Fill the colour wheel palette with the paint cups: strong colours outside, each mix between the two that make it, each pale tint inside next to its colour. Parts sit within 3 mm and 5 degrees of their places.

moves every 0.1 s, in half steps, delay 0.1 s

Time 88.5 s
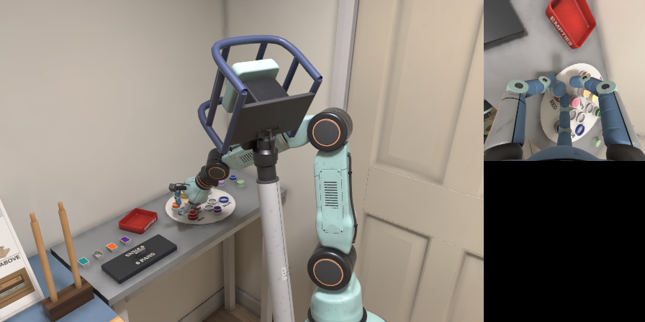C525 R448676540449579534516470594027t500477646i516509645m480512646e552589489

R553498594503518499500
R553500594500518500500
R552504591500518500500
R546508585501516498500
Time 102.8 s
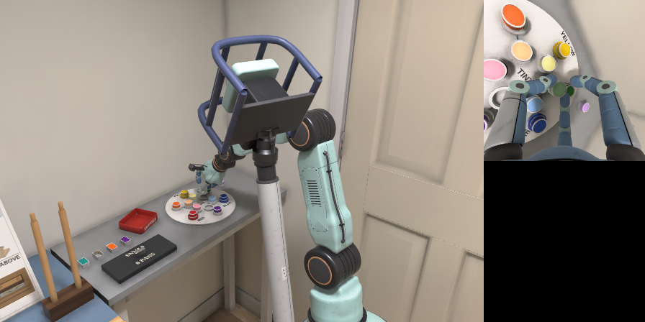C525 R459680582453577544531468589027t500478647i516509645m480513646e542592498

hold
hold
R502506501
R502514501
R502518501
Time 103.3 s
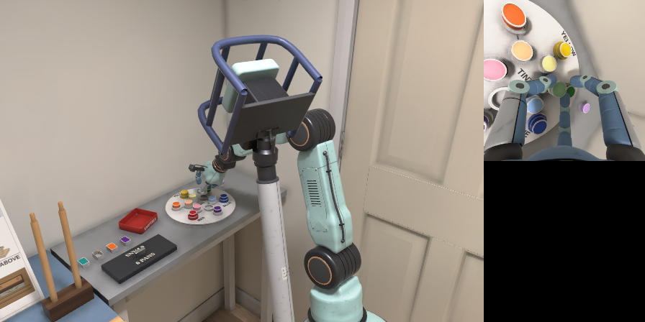C525 R459681582453577544531468590027t500478647i516509645m480513646e541592498

R502518501
R499516502
R499514502
R500510500
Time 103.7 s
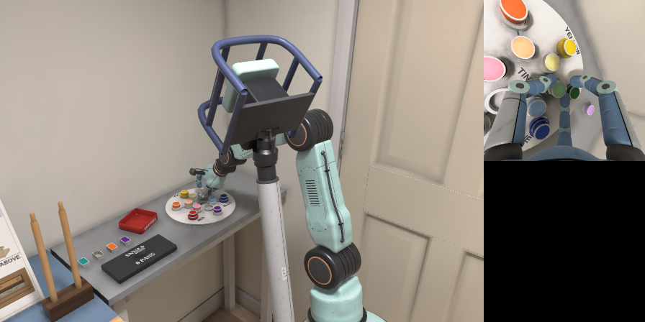C525 R459685582453577544531468590027t500478647i516509645m480513646e540593500

R500506500
hold
Rm502495499
hold
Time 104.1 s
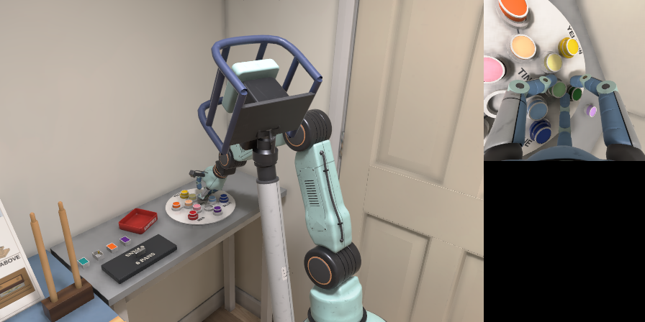C525 R459687582453577544531468590027t500478647i516509645m480513646e540593500

hold
R500502500t500502499m502498499
Rt500501500m501501500
Rt500498500i502501500m499502500
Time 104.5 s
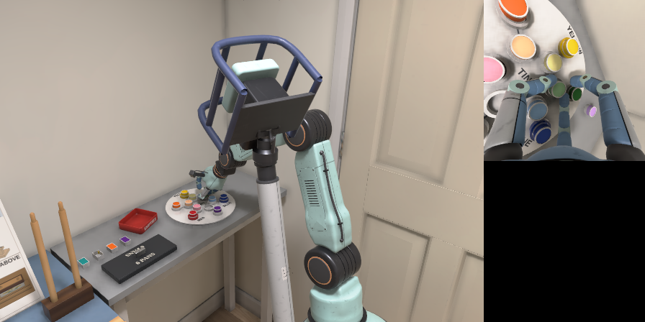C525 R459687582453577544531468590028t500477647i516509645m479512647e539593500

R500498500t500495500i504502500m496502500
R500496500t500488500i510506501m490504500
R500492500t500483500i516509501m486507500
R503480502t500487500i514508501
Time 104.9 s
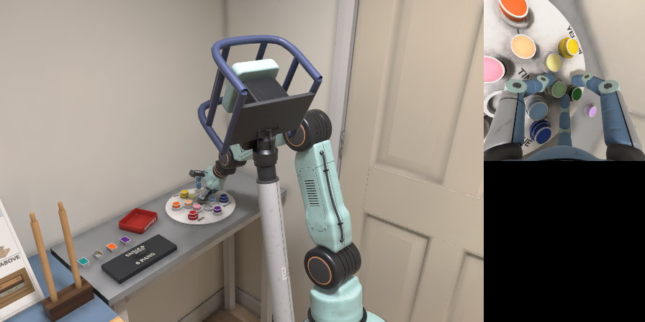C525 R459686582453577544531468590038t500472647i520512645m475515647e540593500

R506468509500502500500i510506501
R516464531498506499500
R527468555499510497500m499500500
R537480573499516497500
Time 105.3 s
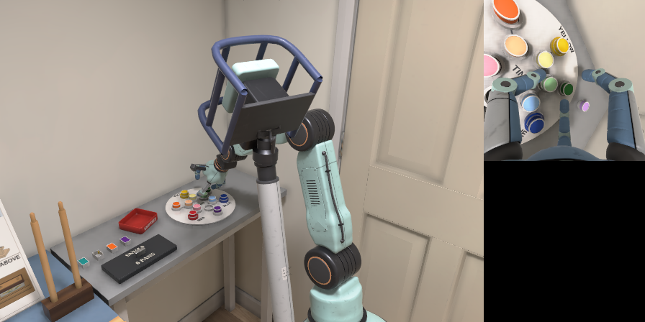C525 R461680585454577544533468589065t500459647i535520647m465521647e541593499

R544492581498520499500
R546502582498522499500
R540510572498522499500
R529516556499520497500
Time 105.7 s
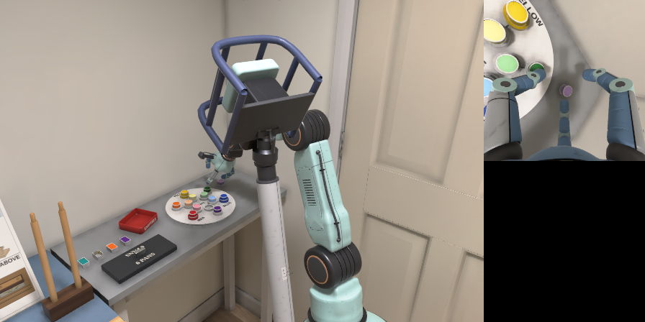C525 R470678602461578549544469584066t500459647i535520647m464521647e539595504

R520520536499516497500
R510518518500510500500
R505516508500506500500
R502512501
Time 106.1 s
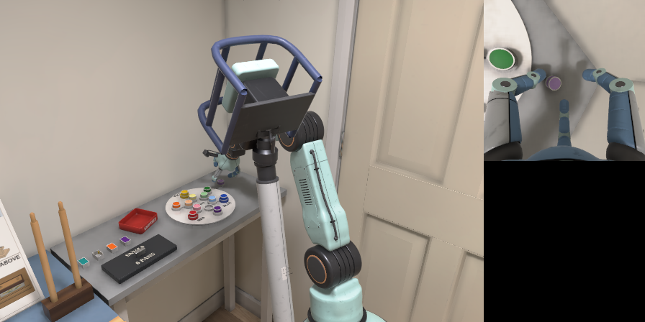C525 R475682611468579552553470579066t500459647i535520647m464521647e536598510

R500508500
R500504500
hold
hold
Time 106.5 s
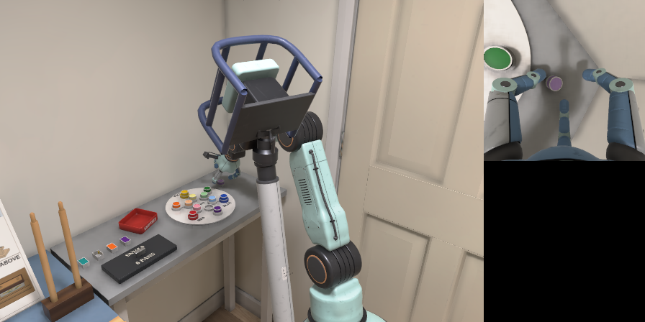C525 R475684611469579552554469578066t500459647i535520647m464521647e536598510

R495512504t500506500i495497500m506497500
R493524507t500512500i489494500m511494500
R493526507t500512500i489494500m511494500
R496520502t500513500i489494500m511494500
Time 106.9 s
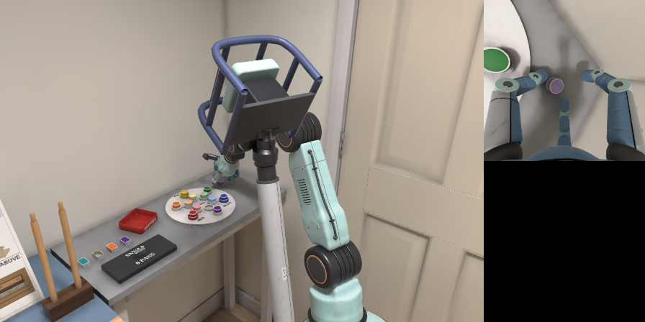C525 R474686612469579552554469578055t500465647i531518647m469518647e535599512

Rt500502499i497498499m503498499
R500502500t500504499i495497498m506497498
Ri498499499m502499499
Rt500505499i496497499m505497499
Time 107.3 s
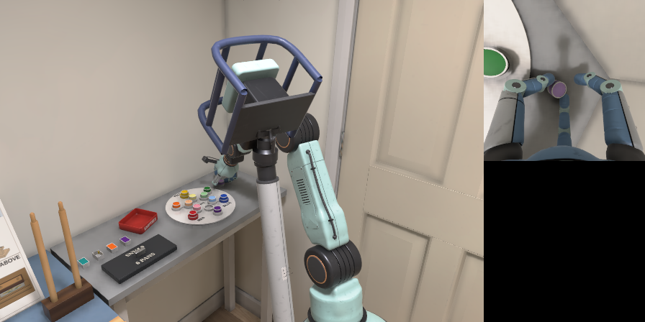C525 R474689612469579552554469578036t500474646i522513646m478513646e534600513

hold
R500498500
R500486500
R499470494i499500500
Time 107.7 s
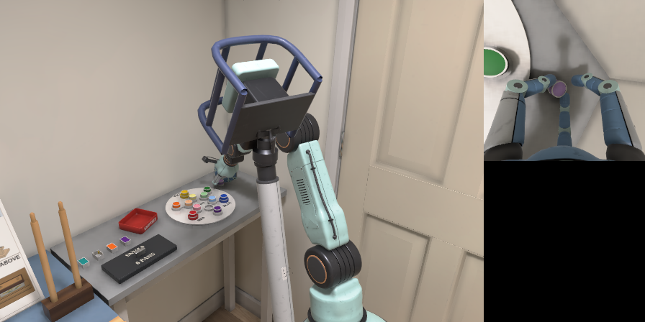C525 R474689612469579552554469578029t500476646i519510645m480512646e534600513

R496450476500496500500m502497499
R493444454500492500500
R488454424500488500500
R483472402500486500500
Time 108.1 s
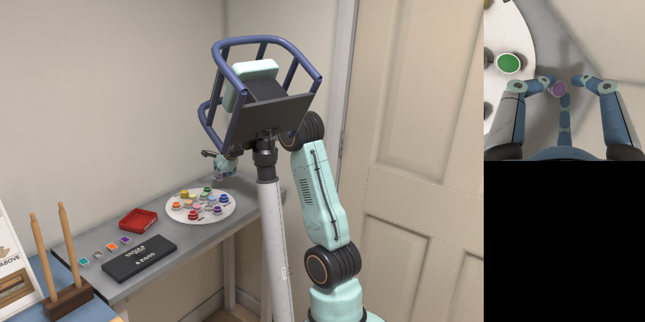C525 R473679607467579552552469580029t500476646i518510645m480512646e537597507

R482488392500484500500
R481498390500484500500
R481504394498484499500
R481506397498484499500
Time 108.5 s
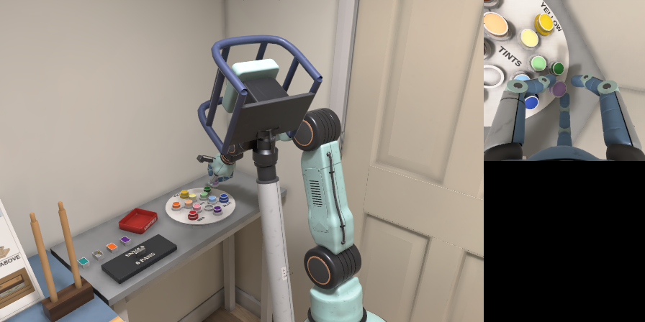C525 R469676584462579548543468585029t500476646i518510645m480512646e545591494

R485510413498486499500
R488516439497490501500
R491520461497492501500
R495516481
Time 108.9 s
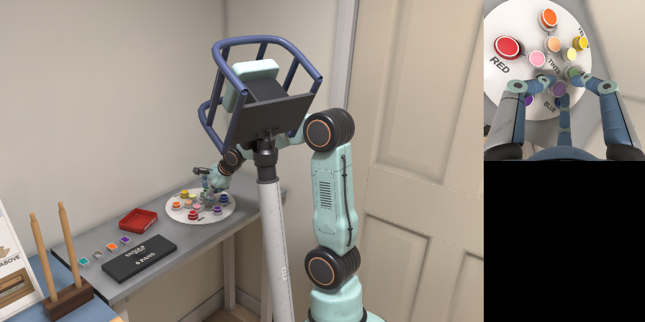C525 R466678566457579544534469589029t500476646i518510645m480512646e551589488

R498512492500498500500
R498510499
hold
hold
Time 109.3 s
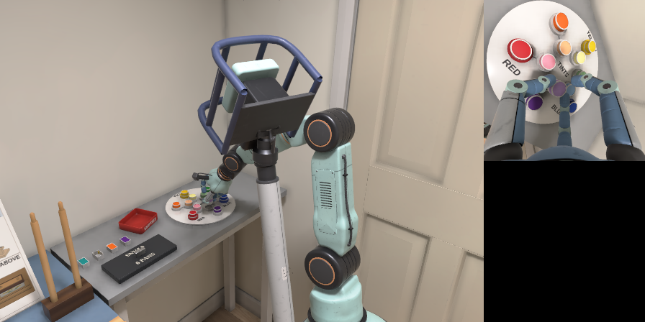C525 R465681563456579543532469590029t500476646i518510645m480512646e551589488

hold
R500508500
R499514502
R499518502
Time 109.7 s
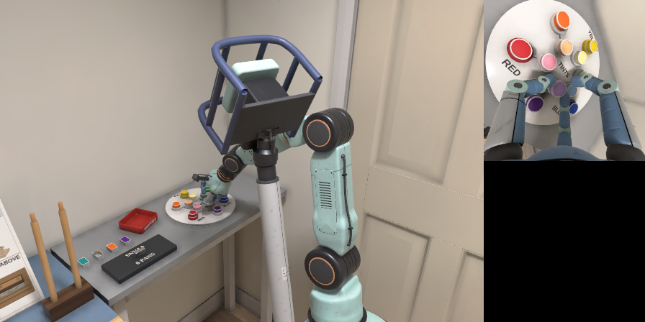C525 R465681563456579543532469590029t500476646i518510645m480512646e551589488

R499518502
R500516500
R500514500
R500510500
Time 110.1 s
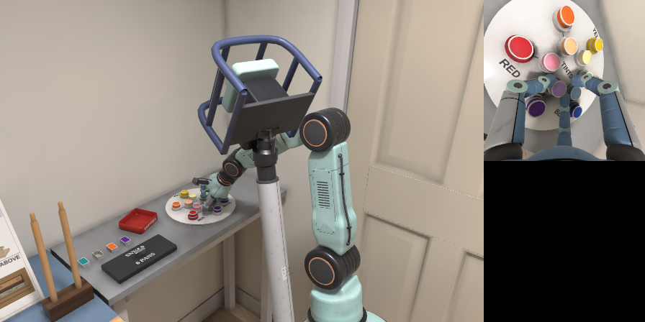C525 R465685564456579543532469590029t500476646i518510645m480512646e549589490

R500506500
hold
hold
hold
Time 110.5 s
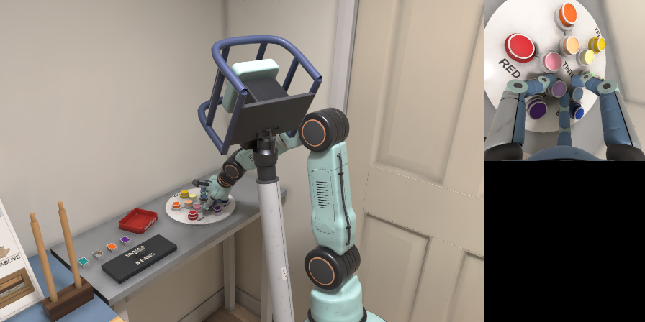C525 R465687564456579543532469590029t500476646i518510645m480512646e549589490

R500502500t500501500m501498499
Rt500499500m501500500
Rt500498500i502501500m498501500
R500498500t500496500i504502500m496502500
R500496500t500489500i511506501m489505500
R500490500t500478500i521512501m480511500
R500476500t500476500i523514501m478512500
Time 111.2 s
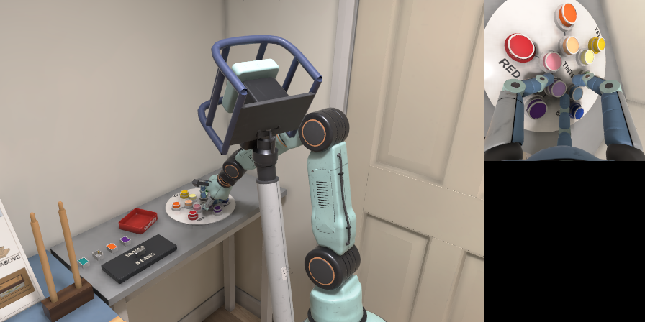C525 R465687564456579543532469590039t500471646i522513645m476514646e549589490

R499460497i518510500m484509500
R497438489
R495420481i504502500
R495418471
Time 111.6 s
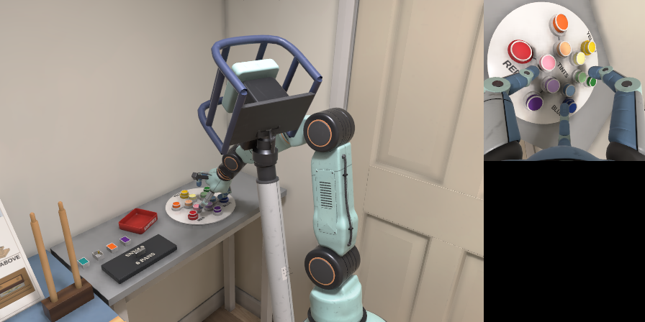C525 R465678563456579543532469590087t500448646i544525646m456526646e553588487

R494422461
R490428452
R487434445
R486442442499500502500
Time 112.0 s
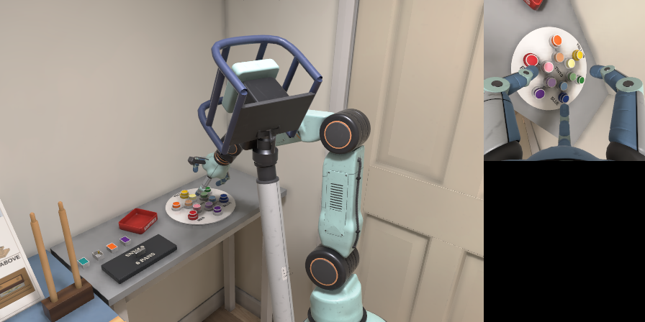C525 R464661555456579543532469589089t500447646i546526646m455527646e561588482

R489456446
R493470458
R495482474
R496490488
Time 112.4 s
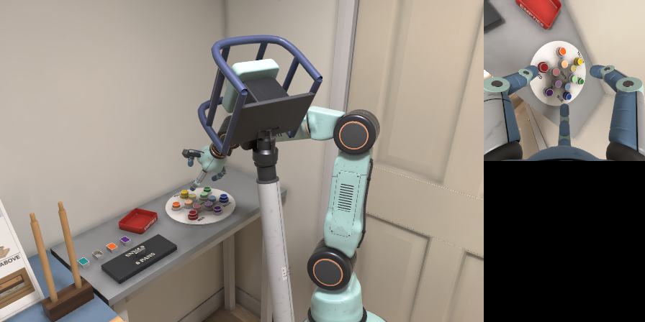C525 R461651543456579543532469589089t500447646i546526646m455527646e568588482

hold
hold
hold
hold
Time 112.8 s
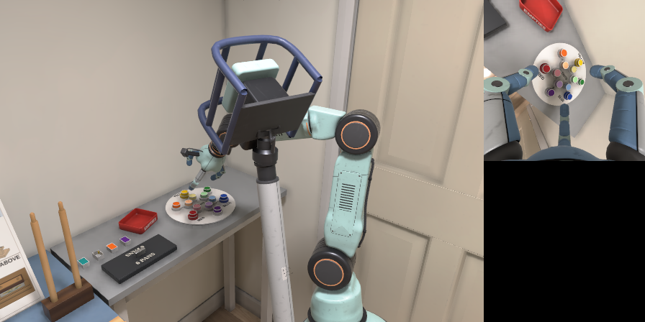C525 R461649542456579543532469590089t500447646i546526646m455527646e568588483

hold
hold
hold
hold
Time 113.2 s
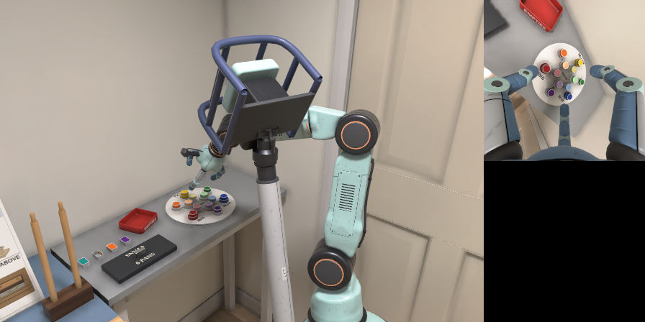C525 R461649542456579543532469590089t500447646i546526646m455527646e568588483

hold
